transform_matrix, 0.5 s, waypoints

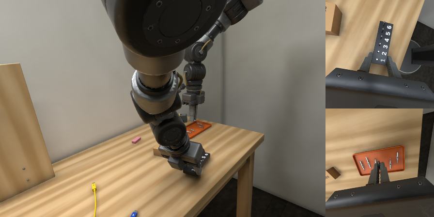R 550 -269 57, 7 4 -100, -31 -95 -6, 6. L 462 47 25, -8 -49 -87, -99 15 0, 39. Base. Camera 300 503 369, 44 -85 -30, -90 -43 -9
right matrix: 0.948 -0.311 0.066 0.550 -0.314 -0.949 0.039 -0.269 0.050 -0.057 -0.997 0.057; gripper: 0.006
left matrix: -0.132 -0.988 -0.076 0.462 -0.856 0.152 -0.494 0.047 0.500 0.000 -0.866 0.025; gripper: 0.039
base: 0.000 0.000 0.000

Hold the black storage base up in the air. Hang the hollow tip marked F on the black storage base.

right matrix: 0.480 -0.747 0.460 0.525 -0.877 -0.418 0.236 -0.224 0.016 -0.517 -0.856 0.151; gripper: 0.000
left matrix: -0.013 -1.000 -0.006 0.458 -0.862 0.015 -0.507 0.034 0.507 -0.002 -0.862 0.070; gripper: 0.030
